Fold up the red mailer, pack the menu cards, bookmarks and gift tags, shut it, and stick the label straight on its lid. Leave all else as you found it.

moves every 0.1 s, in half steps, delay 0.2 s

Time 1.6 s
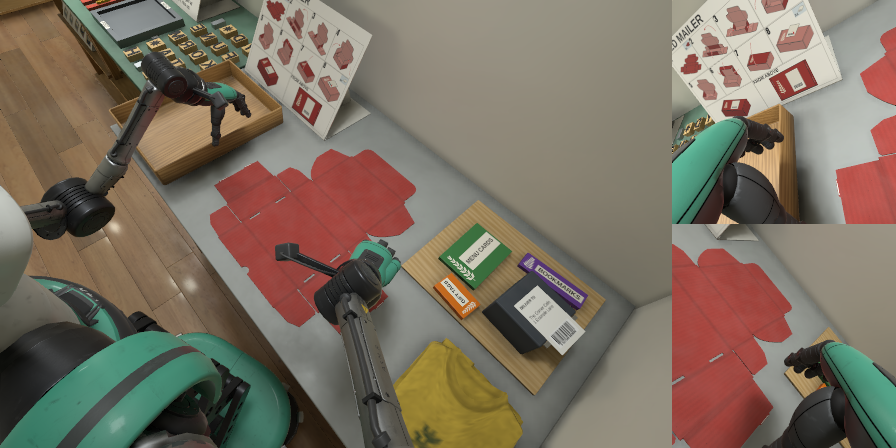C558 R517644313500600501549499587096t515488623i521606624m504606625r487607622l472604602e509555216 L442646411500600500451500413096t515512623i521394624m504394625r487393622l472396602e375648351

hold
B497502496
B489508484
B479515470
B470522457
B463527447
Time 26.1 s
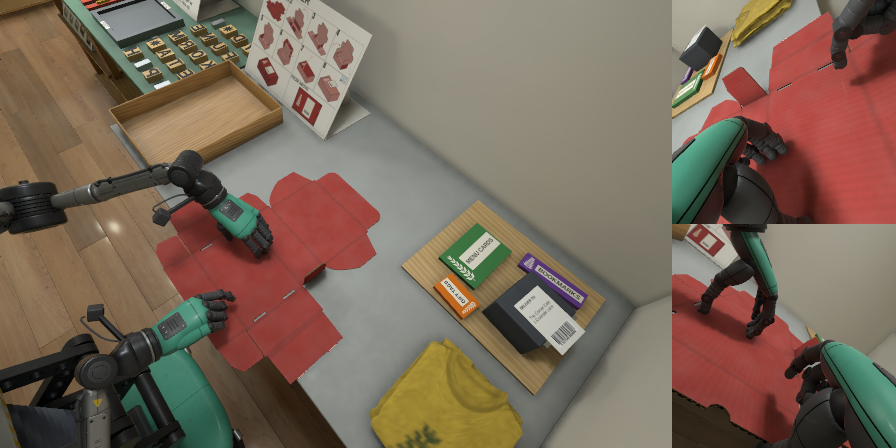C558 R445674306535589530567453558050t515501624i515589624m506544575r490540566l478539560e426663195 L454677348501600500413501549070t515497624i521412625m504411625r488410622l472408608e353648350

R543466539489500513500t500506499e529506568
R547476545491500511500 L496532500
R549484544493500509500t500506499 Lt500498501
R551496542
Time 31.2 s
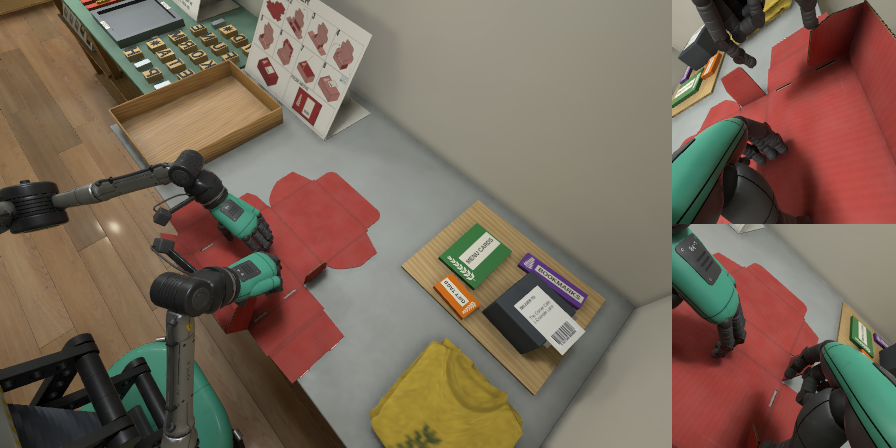C558 R471657314505600506567492574047t513504623i515589624m506544575r490540566l478539560e445658220 L454677348501600500413500549070t516497624i521412625m504411624r488410622l472408608e354648350

R531516437519456493500
R531528437522456494500
R533530437522456496500
R533530437520456496500
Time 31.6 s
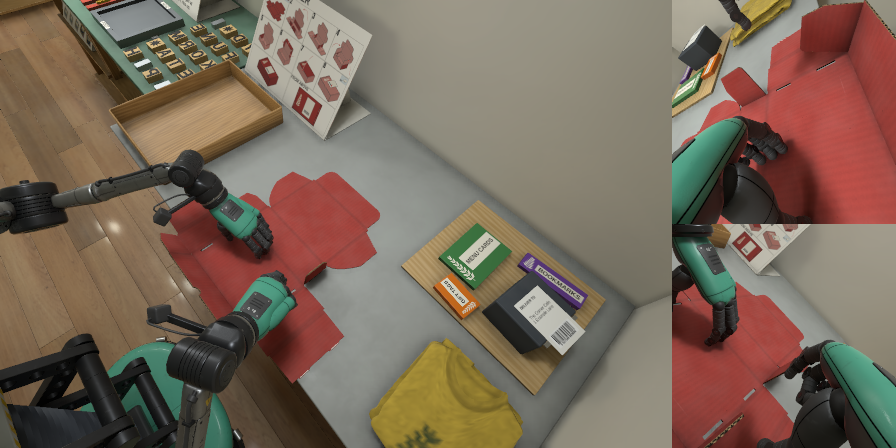C558 R477657300507597523539476589047t515504623i515589624m506544575r490540566l478539560e443655194 L454677348501600500413501549070t515497624i520412625m504411624r488410622l472408608e354648350

R535530437520456496500
R536536439520458496500
R536542443520460496500
R527550460516472497500
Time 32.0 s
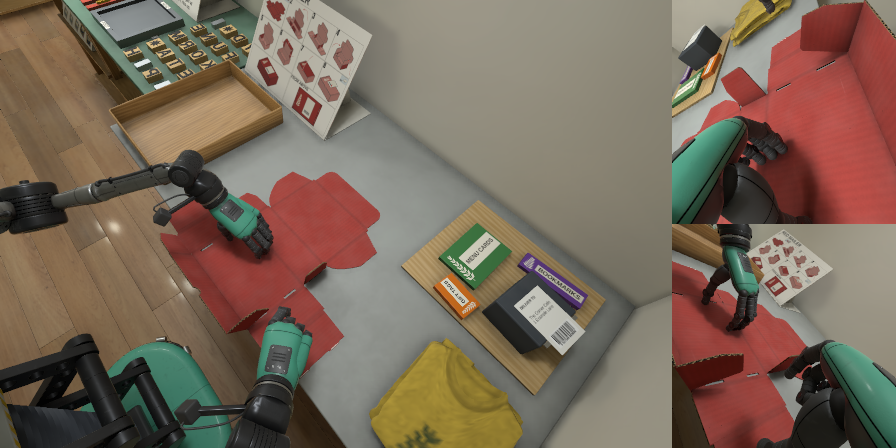C558 R484663286501592538508462592047t515504623i515589624m506544575r490540566l478539560e439648178 L454677348501600500413500549070t515497624i520412625m504411625r488410622l472408608e354648350

R517556481508484497500
R508558495
R502552506500498502500
R493536513
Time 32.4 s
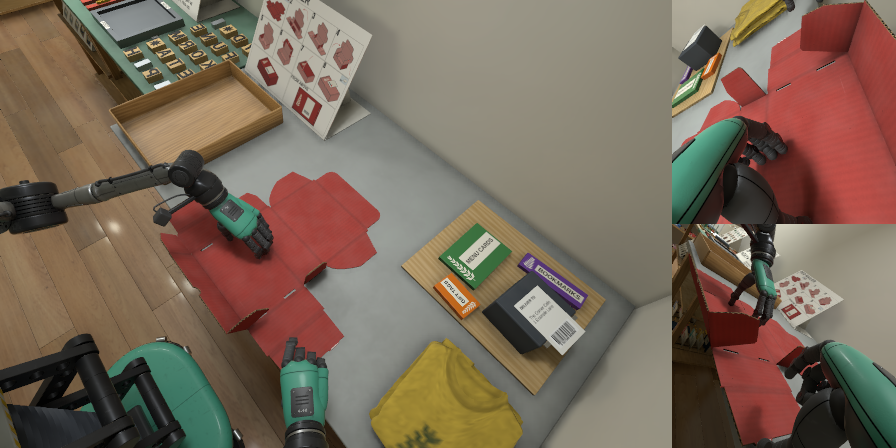C558 R488672279496588546491453588047t515504623i515589624m506544575r490540566l478539560e436650179 L454677348501600500413501549070t515497624i520412625m504411625r488410622l472408608e354648350

R485516519t498500500
R485496519498498500500t499500500
R487482517498496500500
R493472513500492500500t499500500
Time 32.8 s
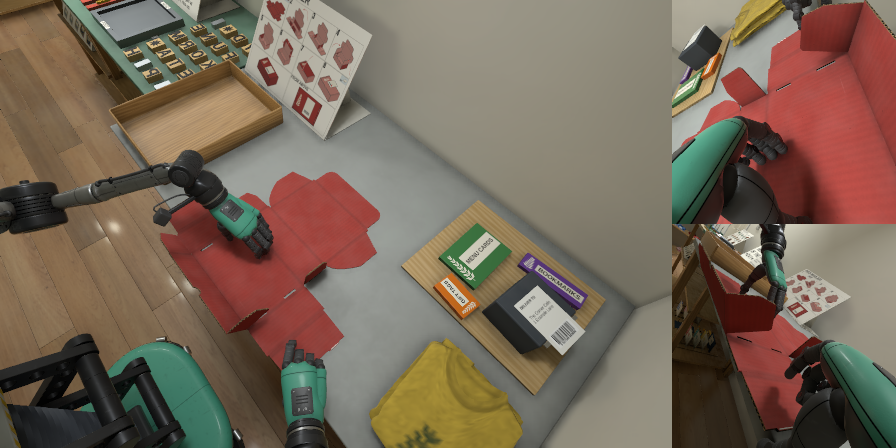C558 R486680281495588547491453588047t515504623i515589624m506544575r490540566l478539560e434653181 L454677348501600500413501549070t515497624i520412625m504411625r488410622l472408608e354648350

R497466512500488500500
R499460518500478500500
R502456526500468500500
R501454534498462500500t500501500
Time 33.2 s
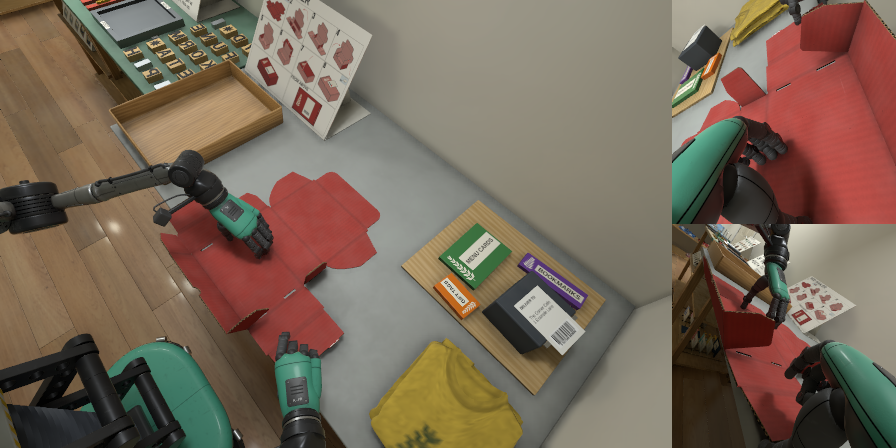C558 R484673284491588546484453587048t514504623i515589624m506544575r490540566l478539560e440651183 L454677348501600500413500549070t515497624i520412625m504411625r488410622l472408608e354648350

R495452540496460498500
R488454547494464496500
R480456554492468497500t500501500
R472460558490476495500
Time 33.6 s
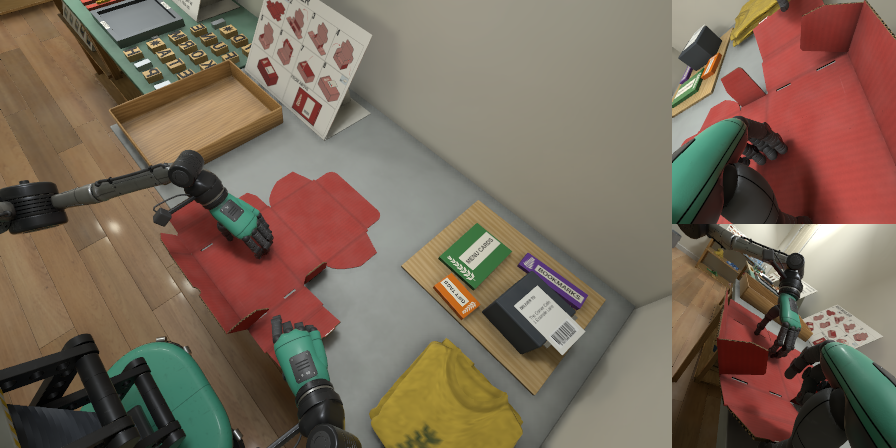C558 R482662291480589540459455580048t514504623i515589624m506544575r490540566l478539560e454647195 L454677348501600500413500549070t515497624i520412625m504411625r488410622l472408608e354648350

R464464561490486495500
R459468561494492496500
R456472559498498498500t500502500
R452482560498500498500
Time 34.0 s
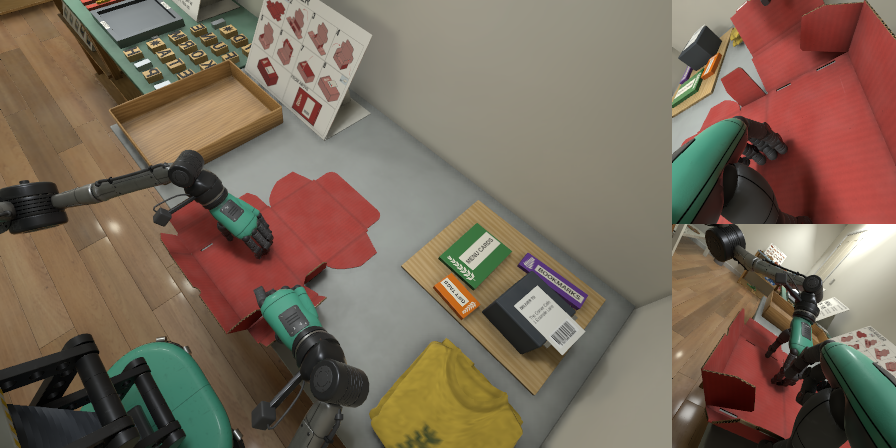C558 R475654303478593530446463575048t514504623i515589624m506544575r490540566l478539560e461644207 L454677348501600500413501549070t515497624i520412625m504411625r488410622l472408608e354648350

R450492560496500496500
R451504562494500496500t498501500
R453514562494502496500
R474496534496502496500t497501500
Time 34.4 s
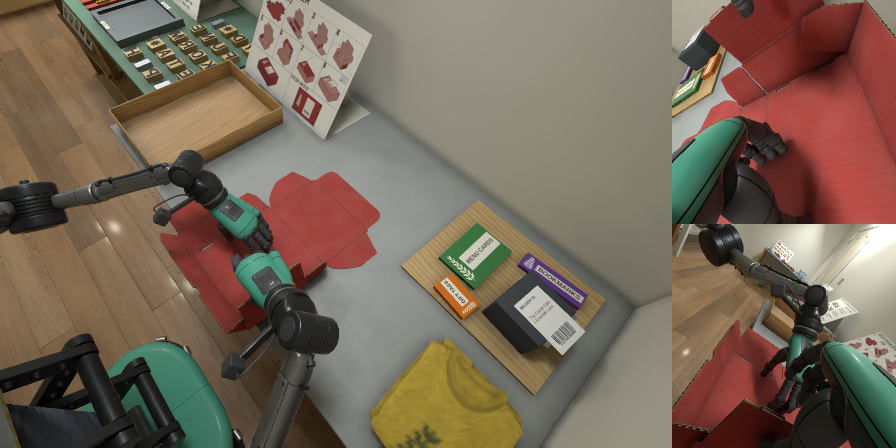C558 R466650314480594528444466575047t514505623i515589624m506544575r490540566l478539560e461645214 L454677348501600500413501549070t515497624i520412625m504411625r488410622l472408608e354648350

R504464500
R521444482500500500500
R521438482
R511456491
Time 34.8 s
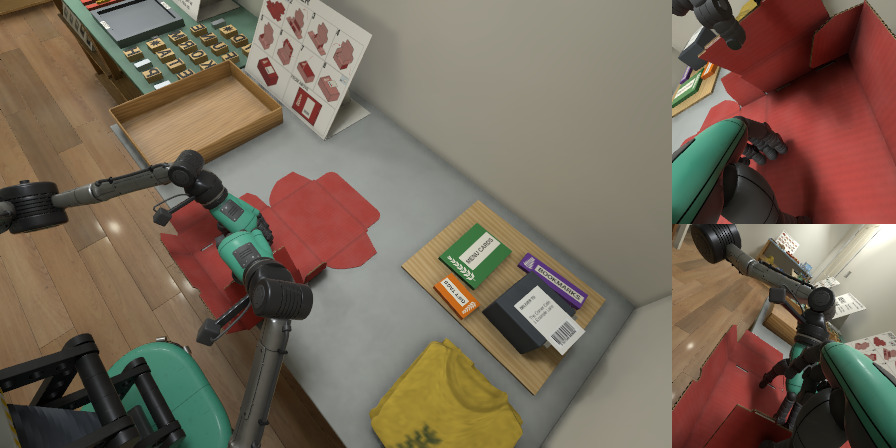C558 R461646319482595525444470577047t512504623i515589624m506544575r490540566l478539560e463642220 L454677348501600500413500549070t515497624i520412625m504411624r488410622l472408608e354648350

R506484500t502500500
R504498502t503499500
Rt503499500
hold
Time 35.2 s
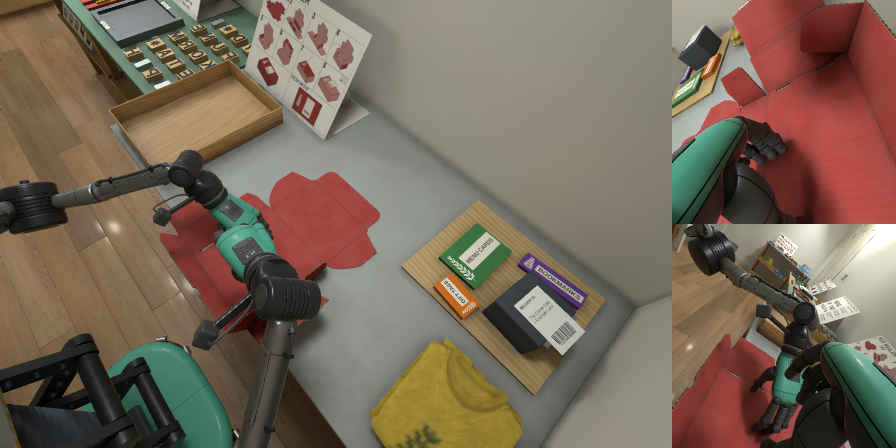C558 R463638317482595525444470577046t512505623i515589624m506544575r490540566l478539560e465640220 L454677348501600500413500549070t515497624i520412625m504411624r488410622l472408608e354648350

hold
hold
Rt501498500i501502501m500500503
Rt501493501i503508502m499503519
Rt500488501i506509502m499524541
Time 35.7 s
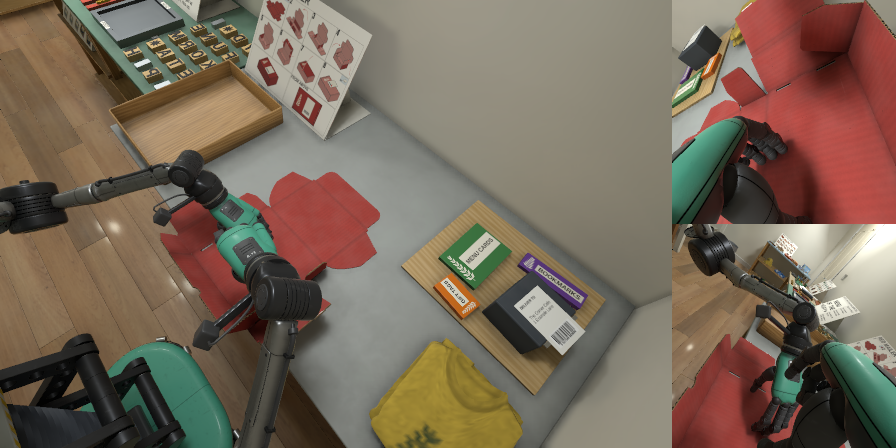C558 R463638317482595525444469577047t515504623i515589624m506544575r490540566l478539560e465640220 L454677348501600500413500549070t515497624i520412625m504411624r488410622l472408608e354648350

Rt500487500i506512500m500547543
Rt500491499i506509499m501550527
Rm501536508
Rm501520501
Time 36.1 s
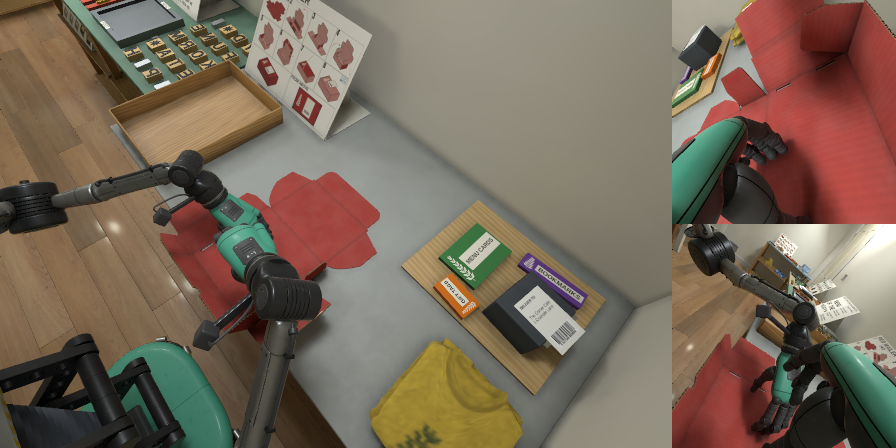C558 R463638317482595525444469577085t515490624i521603625m505578622r490540566l478539560e465640220 L454677348501600500413500549070t515497624i520412625m504411624r488410622l472408608e354648350

hold
hold
hold
R515526511490508495500t500508502i500496501m500497500 L490504505
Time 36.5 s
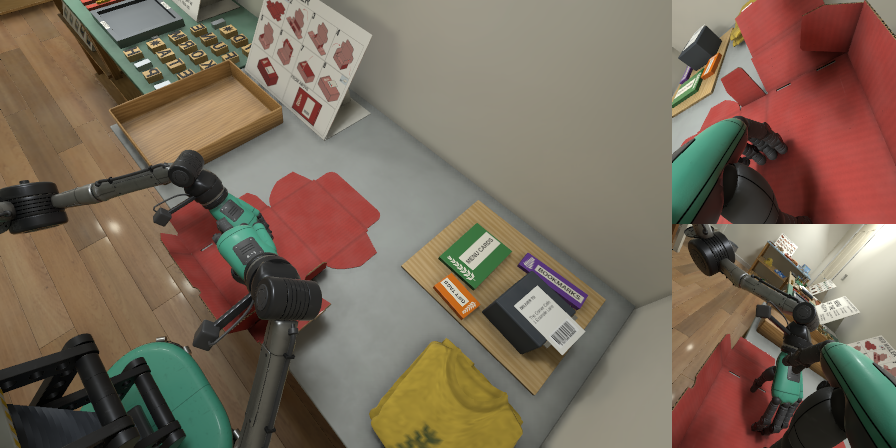C558 R463638317482595525444469577096t515488623i524605625m506605626r490540566l478539560e465640220 L454677348501600500413500549070t515497624i520412625m504411624r488410622l472408608e354648350

R526548520479518490500t500514502i500491501m500491500 L487478515
R528556524477522488500t500515501i500490500m500489500 L485458539498498498500
R526554522477522488500t500511500i500493499m500489500 L481454564495496492500t500501500i500499500
R521554518479522488500t500508499i500492499m500488500 L476466578495496492500
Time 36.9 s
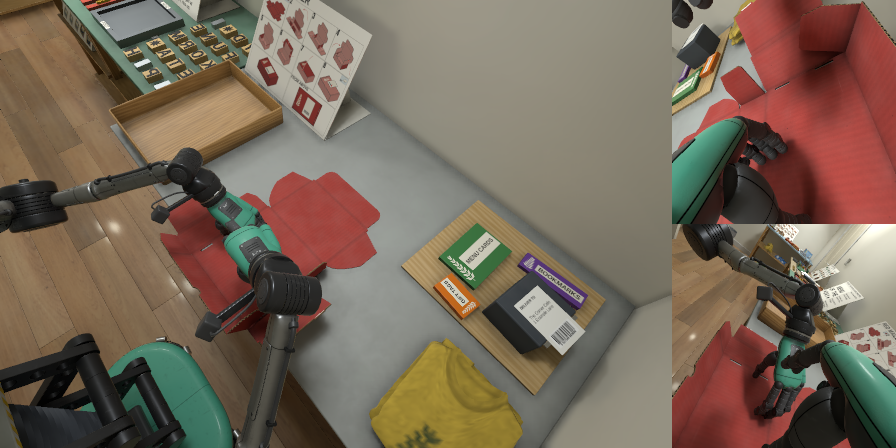C558 R467645320488598516449480584085t515499625i524596627m506600626r490540566l478539560e466639222 L452674350500600500413500549068t515495625i521411625m504411625r488410622l472408608e352646352

R517554517481518487500i500496500m500490500 L477476588495494492500
R513554515487512491500i500495500m500495500 L477480592495494490500
R507552514494508494500t500503500i500499500m500500499 L479482588495496490500
R499550508496504498500t500508500i500496500m500498499r500500498l501500498 L486488553
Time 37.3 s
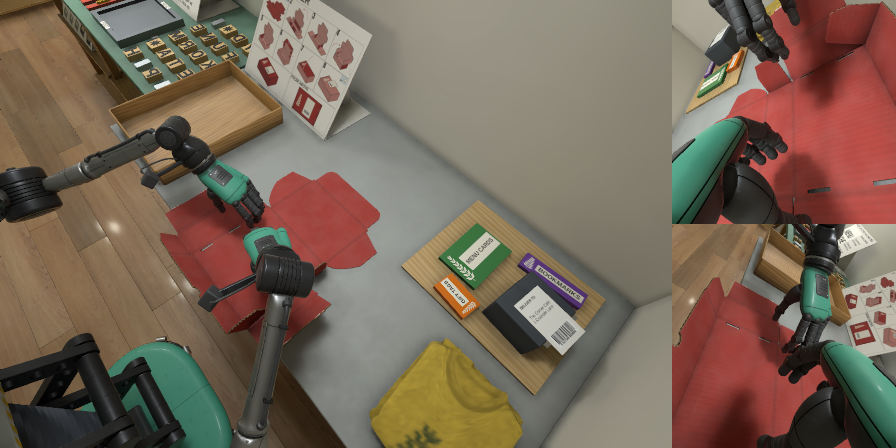C558 R471655323498600503460496592064t516508624i524588625m506587626r490540566l478539560e466638225 L448667365505600497411506546070t515495625i521411625m504411625r488410622l472408608e349643356

R494548506t500501500i500500499m500499500r500500499l501500500 L495496516498498498500
R494546506t499498500i500498500
R494546506r500500501l500500501
R494548506
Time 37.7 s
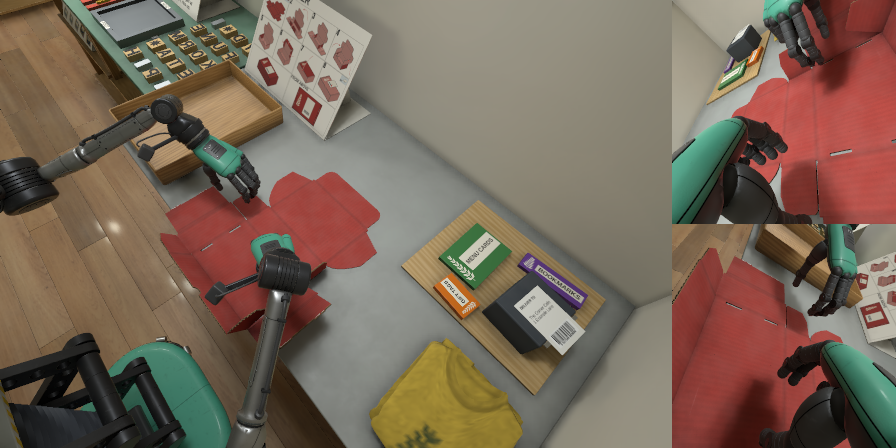C558 R472668325500600499463501593057t515513624i524585625m506585625r490540565l479539559e463641226 L445664377510599494411512543070t515496625i521411625m504411625r488410622l472408608e347641358

R494544506502502500500t500499500
R496528504
hold
hold
